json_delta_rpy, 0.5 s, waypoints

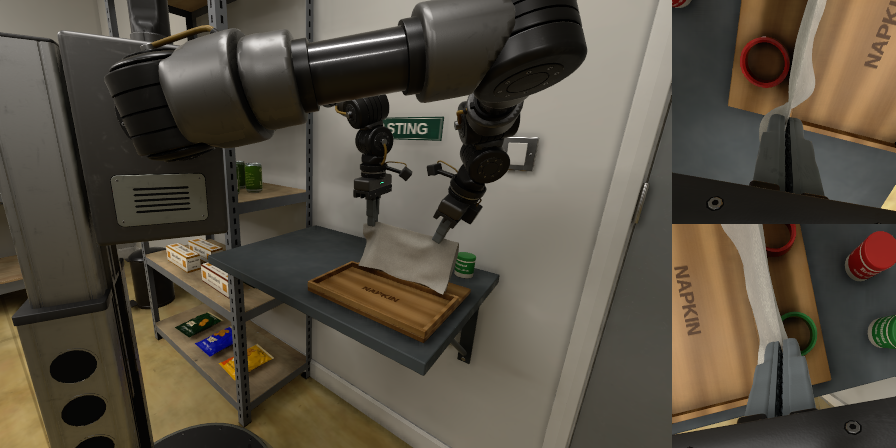R 596 -171 159, 4 46 -89, 88 40 25, 2. L 522 -3 160, 7 3 -100, -91 -41 -8, 2. Base. Camera 71 -685 377, 43 86 -27, 90 -44 3

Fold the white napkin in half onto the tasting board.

{"right": {"position": {"x": 6.0, "y": 2.0, "z": 4.6}, "rotation": {"roll": -0.3, "pitch": 0.5, "yaw": -0.2}, "grip": 0.00}, "left": {"position": {"x": 5.7, "y": 1.9, "z": 3.8}, "rotation": {"roll": -0.1, "pitch": 0.1, "yaw": 0.1}, "grip": 0.03}, "base": {"forward": 0.1, "left": 0.0, "turn_left": 0.0}}
